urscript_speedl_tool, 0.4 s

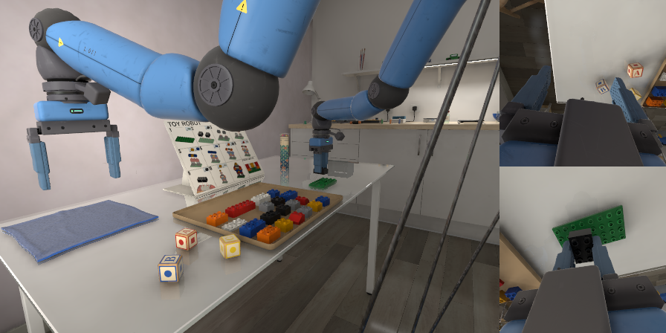R 275 214 1048, 0 100 0, 72 0 69, 30. L -289 94 452, 0 100 0, 71 0 70, 94. Base. Camera 276, 0 19 98, 100 3 0

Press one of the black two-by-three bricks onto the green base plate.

speedl(in_tool([0.010, 0.090, 0.029, 0.00, 0.00, -0.29]), a=5) # right
rq_move(252) # right
speedl(in_tool([0.000, 0.000, 0.000, 0.00, 0.00, 0.00]), a=5) # left
rq_move(0) # left
set_base([0.000, 0.000, 0.000])
